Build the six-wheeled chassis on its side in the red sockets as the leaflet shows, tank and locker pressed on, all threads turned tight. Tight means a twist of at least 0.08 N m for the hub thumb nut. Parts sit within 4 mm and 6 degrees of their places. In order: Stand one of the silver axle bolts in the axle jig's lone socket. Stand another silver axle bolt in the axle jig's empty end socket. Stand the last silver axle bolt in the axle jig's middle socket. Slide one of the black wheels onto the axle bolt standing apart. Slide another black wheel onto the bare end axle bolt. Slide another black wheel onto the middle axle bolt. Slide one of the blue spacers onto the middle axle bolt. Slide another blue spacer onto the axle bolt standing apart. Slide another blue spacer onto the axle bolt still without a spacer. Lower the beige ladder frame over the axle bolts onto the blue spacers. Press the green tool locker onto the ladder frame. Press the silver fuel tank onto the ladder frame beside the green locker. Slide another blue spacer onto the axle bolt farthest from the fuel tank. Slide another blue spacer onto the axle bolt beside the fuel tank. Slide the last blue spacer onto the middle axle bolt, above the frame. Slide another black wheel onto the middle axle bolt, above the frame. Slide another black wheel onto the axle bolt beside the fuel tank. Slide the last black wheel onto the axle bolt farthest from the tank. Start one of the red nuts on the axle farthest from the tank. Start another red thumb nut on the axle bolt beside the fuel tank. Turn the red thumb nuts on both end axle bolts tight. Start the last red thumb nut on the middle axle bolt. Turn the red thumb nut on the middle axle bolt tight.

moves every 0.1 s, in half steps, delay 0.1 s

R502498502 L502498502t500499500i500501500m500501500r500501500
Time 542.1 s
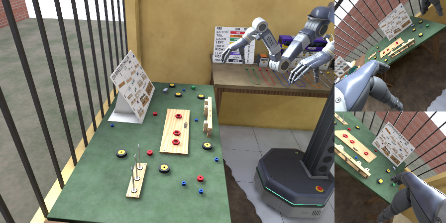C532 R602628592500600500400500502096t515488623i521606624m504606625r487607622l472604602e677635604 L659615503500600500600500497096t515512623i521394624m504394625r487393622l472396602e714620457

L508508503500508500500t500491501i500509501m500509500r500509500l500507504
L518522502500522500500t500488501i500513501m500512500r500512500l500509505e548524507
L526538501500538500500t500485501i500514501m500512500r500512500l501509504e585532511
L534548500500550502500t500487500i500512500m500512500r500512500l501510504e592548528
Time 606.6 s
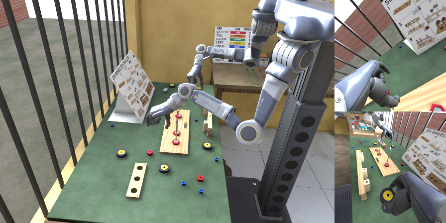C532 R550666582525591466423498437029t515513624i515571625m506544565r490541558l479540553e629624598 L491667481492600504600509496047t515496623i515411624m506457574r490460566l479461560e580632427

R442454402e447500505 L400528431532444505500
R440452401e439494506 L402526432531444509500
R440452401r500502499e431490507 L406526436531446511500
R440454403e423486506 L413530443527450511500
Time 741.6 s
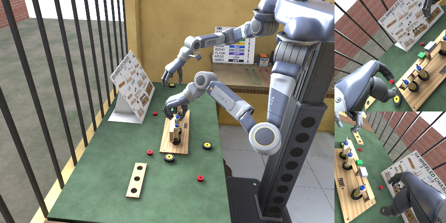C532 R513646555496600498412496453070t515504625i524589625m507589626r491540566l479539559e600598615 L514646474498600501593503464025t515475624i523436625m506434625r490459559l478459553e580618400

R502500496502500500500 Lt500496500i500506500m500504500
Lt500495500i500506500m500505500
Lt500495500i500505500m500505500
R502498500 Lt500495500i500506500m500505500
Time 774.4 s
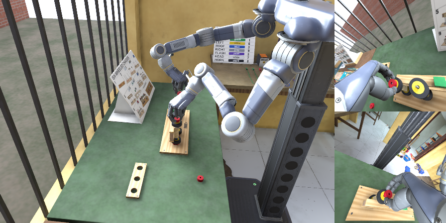C532 R521650536502600499591498460019t515530624i524564625m506564625r490543556l478542551e557590584 L515653479498600499588502547019t516473625i524440626m506438625r490457556l478458551e566623421

R502512498
R502508500
R502506500
hold
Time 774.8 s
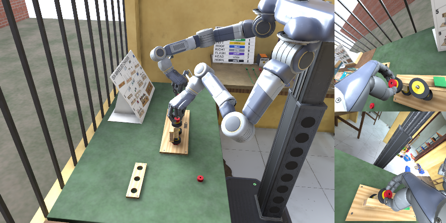C532 R521652536502600499591498460019t515530624i524564625m506564625r490543556l478542551e557591583 L515653479498600499588502547019t516473625i524440626m506438625r490457556l478458551e566623421

hold
R504500498500526500500i499494498m500493497 L504500498500526502500t502485496i499508498
R504500498500556500500t500513496i499493498e528514537 L506500499500554502500e522486440
R504500498500580500500 L506500499500580500500t501484496
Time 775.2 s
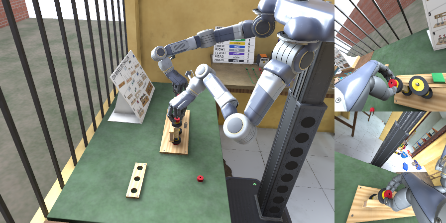C532 R521653536502600499585498447019t515530624i524563625m506564625r490543556l478542551e559592584 L516653479497600499594503534019t516472625i525440626m506438625r490457556l478458551e568623418

R504500500500600500500t501514496 L504500498500600498500i498509497m499506498e531452399
R502500502500608500500e587540569 L504500498500608498500
R502500500498606500500 L504502498500608500500
R502500500498594502500e582532543 L502502498502596500500
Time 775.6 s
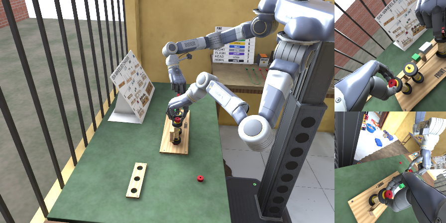C532 R522653536501600498525498403019t514530624i524563625m506564625r490543556l478542551e574599599 L516653479498600500592502460018t516472625i525440626m505439625r490457556l478458551e573612398

R502500500500580502500 L500502498502580498500
R502500500500574500500 L498502498500572498500
R502500500498570500500 L498502498500570500500
R502498500498568500500t503514496e541514510 L498500498502570500500
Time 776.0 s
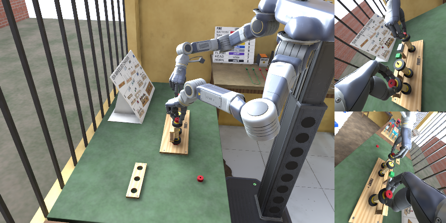C532 R522653536499600498464498407019t514530624i524563625m506564625r490543556l478542551e590606606 L516653478499600501552502414018t516472625i525440626m505439625r490457556l478458551e568592388

R504500498500570500500 L500500498502570500500
R504500498500576500500 L500500500500576500500
R502500498500582500500 L500500500500584500500
R500500500500590500500 L500502500500592498500
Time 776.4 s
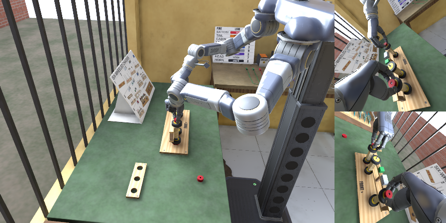C532 R522653535498600498420497440019t515530624i524563625m506564625r490543556l478542551e599611606 L516653478499600502498502400018t516472625i525440626m505438625r490457556l478458551e563590391

R500500500500600500500 L502502502498600498500e428492577
R500500500502608500500 L502502502498608500500
R500500500502610500500e455548405 L500500500500610500500e429476601
R502500500502604500500 L502500500500602500500
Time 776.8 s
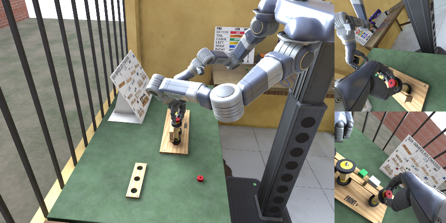C532 R521653535497600500401497513019t515530624i524563625m506564625r490543556l478542551e600626591 L516653478501600502428502431018t516472625i525440626m505439625r490457556l478458551e549590407

R504500500502584500500 L502500502498582500500
R504500500502558498500e454498459 L502500502498558500500e472482561
R504500500502528498500 L504500502498528500500
L504500500498508500500
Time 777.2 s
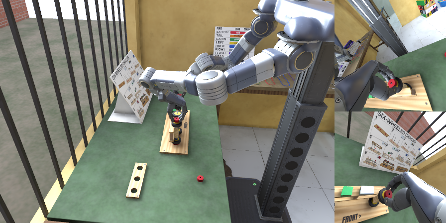C532 R521653535498600502423497563019t515530624i524563625m506564625r490543556l478542551e590629576 L516653478502600501403503478018t516472625i525440626m505438625r490457556l478458551e540585423

L502500500
hold
hold
R502498500t502508498i499496499m500496499 Lt500491498i499506498m500503499
R502498500500496500500t500501500i500499500m500499500 L502498500500496502500t500498500i500501500m500501500
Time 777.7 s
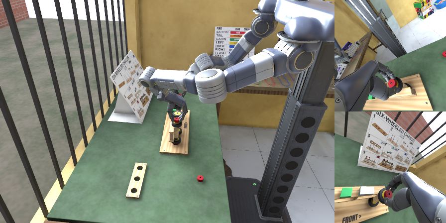C532 R522653535498600502423497564019t515530624i524563625m506564625r490543556l478542551e588629576 L516653478503600501402503479018t516472625i525440626m505438625r490457556l478458551e539585425

R502498500500474500500t500499500i500501500m500501500 L502498500500474502500t500501500i500499500m500499500
R502498500500448500500t500498500i500503500m500503500e536500540 L502500498500448500500t500502500i500497500m500497500
R502498500498420500500t500497500i500504500m500504500 L504500498500420500500t500503500i500496500m500496500
R502498500500400500500t500494500i500506500m500506500r500499501l500499501e556478578 L504500498500400500500t500505500i500492500m500494500r500501501l500501501e551522411
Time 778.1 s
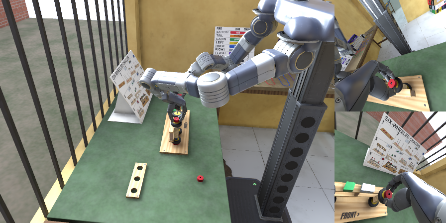C532 R521653535498600502412497547023t515528625i524565625m506566625r490543556l478542551e593629580 L516653478502600501409502459022t515474625i525438626m505437625r490457556l478458551e542587419

R504498500500392500500t500493500i500507500m500506500r500499502 L502498500502392500500t500506500i499489500m500491500r500500503
R504500500498392500500r500498506l501498505e519436592 L502498500502392500500t500504499i499491499m501493500r500501504l501502505e571518413
R502500500498398500500r500499504l501499503 L502498500502398500500i499496499r500501503l501501503
R502500502498406500500m500501500r500499507l501499505 L504498500502406502500r500503504l501501506e558496440
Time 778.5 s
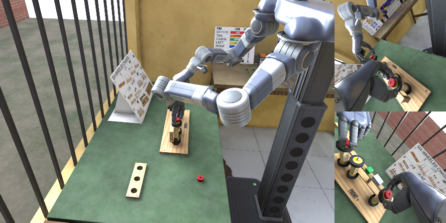C532 R522653535498600500405498469037t515521625i524572625m506573625r490542559l478541553e601620598 L516653478501600502466502406038t515480625i524427626m506428625r490457559l478459553e555591399

R500498502498414500500l500499504 L504498500500414502500r500502504
R500496502498422500500r500499503l500499504 L504500498500422500500r500502503l500501504e531488469
R500496500498426500500r500500502 L504500500502426500500r500500502e540536486
R500498498498426500500r500500501 L504500502502426500500r500500502e544568501
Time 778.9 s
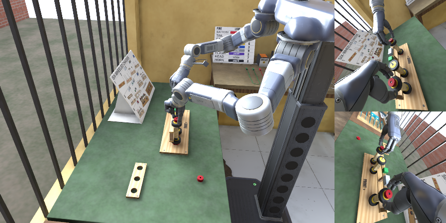C532 R522653536499600499444499417038t515520625i524573625m506573625r490540565l478539559e594606608 L516653478499600501531502405039t515480624i524427625m506426625r490460564l479461559e565589389

R500498498498424500500 L502498500500426500500
R500498500498424500500 L502498500500424500500
R500500500500414500500 L500500500500414502500r500499501
R502500498502400500500 L500500500498400502500
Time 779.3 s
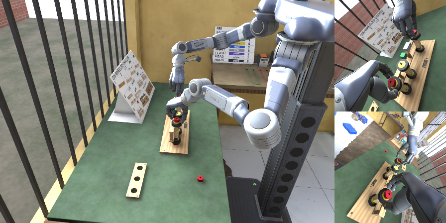C532 R522653536500600497499497400038t515520625i524573625m506573625r490540566l478539559e583602605 L516653479498600502578503437039t515480624i524427625m506426625r490460566l478461559e574604391

R502500498500392500500e404460432 L500500500498390500500
R500500500500392500500 L502500498498390500500
R500498498500406500500 L504502498498404500500e466538599
R502498498500426500500 L506504499498424500500
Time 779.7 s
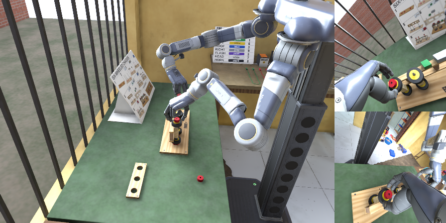C532 R521653536502600498571497429038t515520625i524573625m506573625r490540566l478539559e563594591 L515652479497600501599503512039t515480624i524427625m506426625r490460566l478461559e573622411

R502500500502456500500 L506502499498454500500
R504500500502484500500
hold
R502498500500500502500 L502500500498500498500
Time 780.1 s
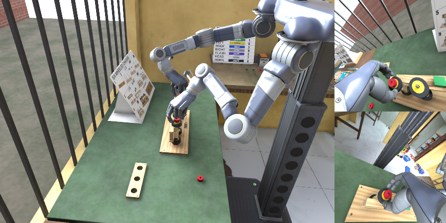C532 R521653535503600499591497460038t515520625i524573625m506573625r490540566l478539559e557591582 L516653478497600500588503547039t515480624i524427625m506426625r490460566l478461559e569625421

hold
hold
Rt500502500i500498500m500498500 Lt500499500i500501500m500502500
Rt500511500i500490500m500490500 L502496498t500491500i500509500m500510500
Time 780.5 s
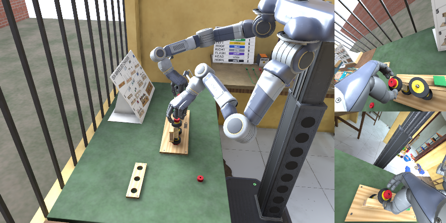C532 R521653535502600499592497460038t515520625i524573625m506573625r490540566l478539559e557591583 L516653479498600499588503547039t515480624i524427625m506426625r490460566l478461559e569625422

Rt500513500i500488500m500488500 L502498498t500489500i500511500m500512500
R502500500500504500500t500504499i499498500m500498499 L502500500500504500500t500490500i500510500m500505500
R502500500500526500500t501508498i499497499m500497499r500500498l501500498 L502500500500526500500t500497500m500504500
R504500500500552500500t501513496i499495498m500495498r500500497e528512539 L502500500500552500500t500499499i499501499m500502499e520488446
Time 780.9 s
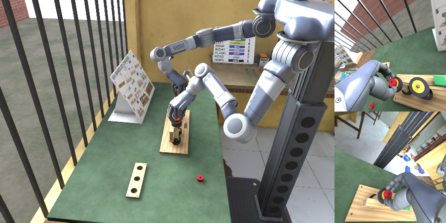C532 R521653535502600499591497459022t515528625i524565626m506565626r490540566l478539559e557591583 L516653478498600499589503546021t515472624i524436626m506436626r490460566l478461559e569625422

R504500500500580500500i499493498r500500497l501500497 L502500500500580500500t500494498i499503498m500505498r500500498l501499498e527472416
R504500500500600500500t502512497i499493498m499494498r500500497 L504500498500600500500t501489497i499504498m500505498r500500497
R504500500500608500500i499493498r500500497l501500497e587540571 L504500498500608500500t500488497i499505499m500505498r500500497l501499497e523436398
R502498500500608502500r500500497 L504500500500608500500r500500497
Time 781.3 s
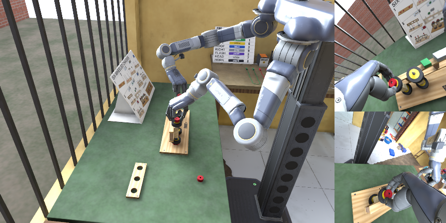C532 R521653535502600498554498416019t514530624i524565625m506564625r490540563l479539556e568596595 L516653478498600499600502490020t516472624i524436625m506438625r490460565l479460558e575619405

R502498500498594502500r500500497l500500498 L502500498502596500500i499506499m500506498r500500497l500500498
R502500500498582500500r500501497l500500498e569522531 L500500498502582498500t500489497r500500497l500500498
R502498500500576500500 L500500498502576498500r500500497l500500498
R502498500500574500500 L498500498502574500500
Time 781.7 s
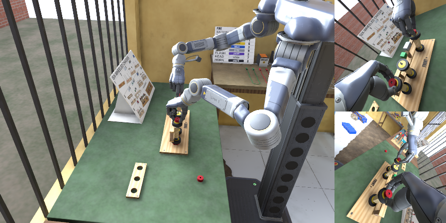C532 R522653536500600498483498401019t514530624i524564625m506564625r490540559l479539553e586603606 L516653478498600501567502426019t516471624i523437625m506438625r490460561l479460555e572600390

R502500498500572500500r499501498l500501499 L498500500500572500500r500499497l500499498
R504500498500574500500 L500500500500574500500
R504500498500580500500 L502500502500580498500
R502500498500586500500r500501499l500501499 L502500502500586498500t499488497r500499498l500499498
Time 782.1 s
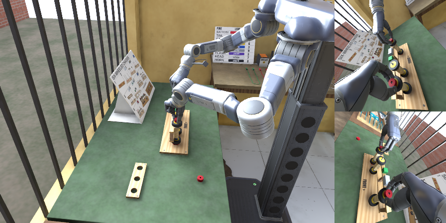C532 R522653535499600498433498426019t514530624i524564625m506564625r490541557l479540552e596607608 L516653478499600502517502401019t516471624i524437625m507438625r490459558l478459553e565593391

R502500500500594500500 L502500500500594500500
R500500500500602500500 L502500500500604500500e426484579
R500500500502608500500 L500500500500608500500
R502500500502612500500e449546406 L500500502500608500500e429470601
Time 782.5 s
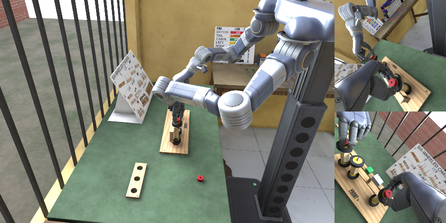C532 R522653535498600499401498488019t514530624i524564625m506564625r490542556l478541551e600622596 L516653478501600502448502415019t515471624i524437625m507438625r490458556l478458551e552592404

R504500500502598500500 L502500502498596500500
R504500500502576500500 L502500500498576500500
R506500501502550498500 L502500500500548500500
L502500500500520502500
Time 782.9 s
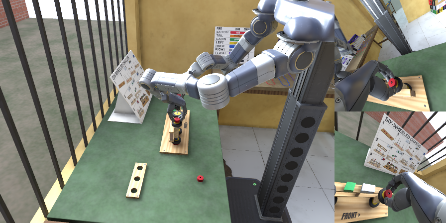C532 R521653535497600500418497557019t514530624i524565625m506564625r490542556l478541551e590629579 L516653478503600501405503470019t515471624i524437625m507438625r490458556l478458551e541587422

Lt500491498i500505499m499504499r499499500
Lt499493498i500504499
Rt502511497r500501500l500501500 Lm500503499
R502498500t501505499i499497499m500497499 L502498500t500496499i499502499m500502499
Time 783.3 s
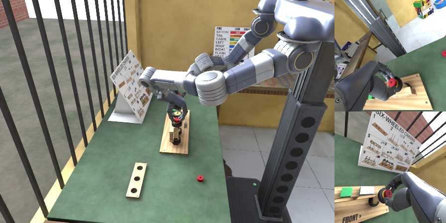C532 R522653535498600501423498564019t515530624i524564625m506564625r490542556l478541551e588629576 L516653478502600501402502479019t515471624i524437625m506438625r490457556l478458551e540587425

R502496500t500499500i500501500m500501500r500499500l500499500 Lt501500500i499500500m501500500r501500500
R502496500500484500500t500498500i500502500m500502500r500499500l500499500 L502498498500484500500t500501500i500498500m500498500e503498488
R502498500500460500500t500498500i500503500m500503500e523496534 L504498498500458500500t500502500i500497500m500497500
R502498500500432500500t500497500i500504500m500504500 L504498498500430500500t500503500i500496500m500496500
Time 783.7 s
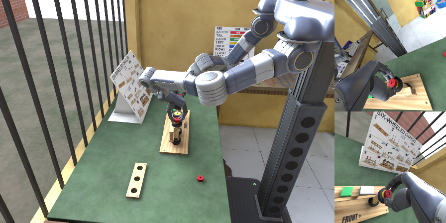C532 R521653535498600501420498560022t515528624i524566625m506565625r490542556l478541551e589629577 L516653479502600501403503474022t515473624i524436625m506437626r490457556l478458551e540587423

R502498500500406500500t500493500i500507500m500507500r500499502l501500501e553480574 L504500498500408500500t500507500i500492500m500491500r500502502l500501502e547524418
R504498500500394500500i500505500r500499504l501499503e547458589 L502500498500396502500t500505500r500503504l500501503
R504500500500390500500t500495500l501499506 L502498500500390502500r499501506l501502506
R504500500498396500500r500499506 L502498500502396500500r499500504l500501504e572522423
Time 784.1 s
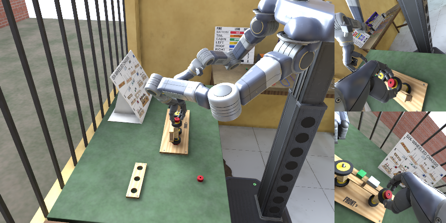C532 R522653535498600501400498498035t514522624i524573625m506572625r490541558l478540552e599624593 L516653478501600501439501420036t515479624i524428625m506428625r491459558l478459552e550591406

R502498502498406500500 L502498500502406500500r500500503l500500503
R500498502498412500500m501501500r500500504l500499502 L502500500502412502500r500500502l500500502e551498451
R498498502498420500500r500500502l500500502 L502500500502418502500r500500502
R498496502498426502500t501500500r500500502 L504500500500426500500r500500502e536512478
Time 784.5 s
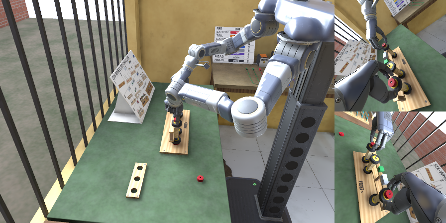C532 R522653535499600500428499431038t514520624i524573625m506573625r490540564l479539558e597608608 L516653478500600502510502401038t515479624i524427625m506426625r490460563l478460557e564593392

R500496500498426500500 L506498501500428500500r500500502l501500501e535534492
R502498498498426500500 L504498500502426500500
R500498498498424500500 L502500500500424500500r500500501
R500500500500420500500 L502500500500420500500l500501501
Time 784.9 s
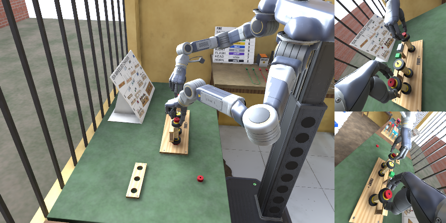C532 R522653535500600498477498403038t515520624i524573625m507574625r490540566l478539559e587601608 L516653478499600502562502422038t515479624i524427625m506426625r490460565l479460559e572599389

R500500500500408500500 L500498500500406502500
R502500498500396500500e408466438 L500500500498394502500
R502500498500390500500 L500500500498390500500
R500500500500396500500e420462421 L500500500498396500500e465548605
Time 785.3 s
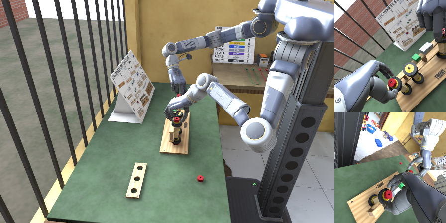C532 R522653535501600498545497411038t515520624i524573625m507574625r490540566l478539559e570596597 L516653479497600501598503481038t515479624i524427625m506426625r490460566l479461560e575617402

R500498500500416500500 L504502498498414500500
R502498500502440500500 L506502499498440500500
R504500500502470500500 L506502501496470500500
hold
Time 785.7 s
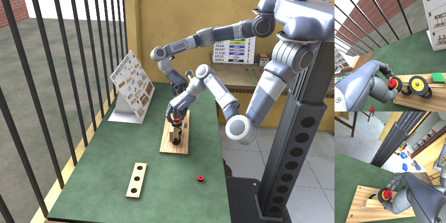C532 R521653535503600498590497457038t515520624i524573625m507574625r490540566l478539559e557590583 L516653478497600500590503544038t515479624i524427625m506426625r490460566l479461560e570625420

hold
L502500498500500498500
hold
L502500498500500500500
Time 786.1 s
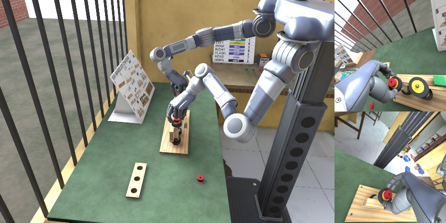C532 R521653535503600499591497460038t515520624i524573625m507574625r490540566l478539559e557590582 L516653479498600499588503547038t515479624i524427625m506426625r490460566l479461560e569625422

Rt500506500i500495500m500494500 L502498500t500495500i500506500m500506500
R504498498t500512500i500489500m500488500 Lt500489500i500512500m500512500
Rt500511500i500489500m500488500 Lt500489500i500511500m500512500
Rt500503499i500499499m500499499 Lt500495501i500506500m500506500
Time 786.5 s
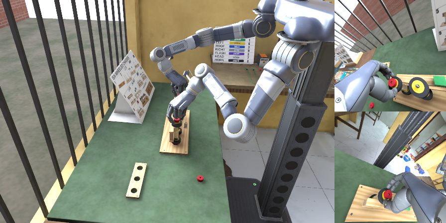C532 R521653535503600499591497459027t515526624i524568625m507568625r490540566l478539559e557590582 L516653479498600499588503547027t515475624i524433626m506432626r490460566l479461560e569625422

R502500500500508502500t500506498i499499499m499500499r500501498l501500499 L502500498500508500500t500500499i500501499m500501499
R502500500500530502500t501512496i499497499m499498498r500500497l501500497e514504524 L502500498500530500500t501494498i499503499m500502498r500500499l500500499e509492467
R504498500500556500500i499495499m500495498r500500497 L502500500500558500500t501488496i499505498m500505497r500500497l501500497
R504498500500584500500i499494499m500494498r500500497l500500498 L502500500500584500500t501487496i499506498e531472415
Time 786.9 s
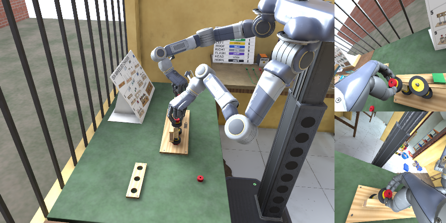C532 R521653535502600499587498450020t515530624i524566625m506566625r490540564l479540558e558591585 L516653478498600499593503538021t515472624i524436625m506437625r490460566l479461559e570624419

R504498500500602500500t501506499i499495499m500496499r500500497l500500498 L504498500500602500500i499508498m500506498r500500497l501499497
R504498500500608500500t501507499m500495499r500500497l500500498e587536571 L504498498500610500500t500488497r500500497l501499497e518430399
R502498500498606502500t502509498r500500497l501501498 L504500498502606500500
R502498500498592502500t502511497i499495498m500495498r500500497l500501498e580524546 L502500498502592498500r500500497l500500498
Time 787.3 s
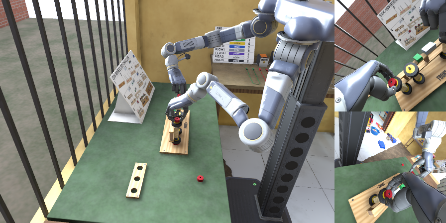C532 R522653535501600499531498405020t514530624i523565625m506565625r490540561l479540555e574598600 L516653479497600500594502465019t516471624i524437625m506438625r490460562l479460555e575614399

R502498500500580500500l500501498 L500500498500580498500
R502498500500576500500t502513497i499494499m499494498r499501498l500500498 L500500498500576500500r500499497l500500498
R502498498498574502500l500501498 L500500498502574500500
R504498498500574502500t502512497e539510512 L500500498502572498500
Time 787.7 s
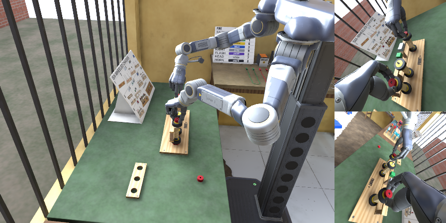C532 R521653536500600498467498406019t515530624i523565625m506564625r490540558l479541552e589602608 L516653478498600501553502415019t515471624i524437625m507438625r490460559l479460553e570595388

R504500498500574500500i499493498r500502499 L500498500500574498500i499506498r499499499l500499499
R502500498500578500500 L500498502500580498500
R502500500500584500500 L500500502500584500500
R500500500500592500500 L502500500500592500500r500499499l500499499
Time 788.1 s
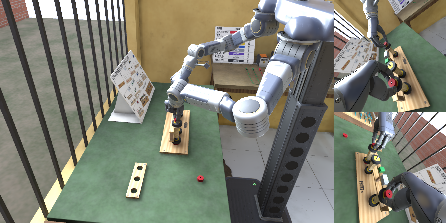C532 R522653535498600499420498439019t515530624i523564625m506564625r490542556l478542551e597607608 L516653478500600502499502400019t515471624i524437625m507438625r490459557l479459552e562593393

R500498500500604500500 L502498500500604500500e426482579
R502498500500610500500 L500498502500608500500
R502500502502610500500e450548404 L500500502500608500500e431470601
R504500500502596500500 L502498500500594500500
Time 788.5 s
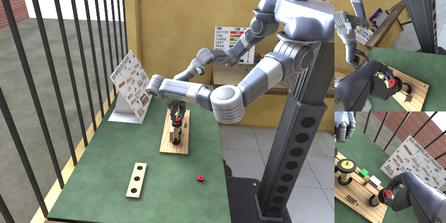C532 R521653535497600499401498511019t515530624i523564625m506564625r490542556l478542551e597624592 L516653478502600502430502429019t515471624i524437625m507438625r490458556l478458551e548591409

R504500498502576500500 L502498500498574500500
R506500501502546498500 L504498500498546500500
Rt501511497
R504498500502504498500t501508498i500495499m501496499r500501499
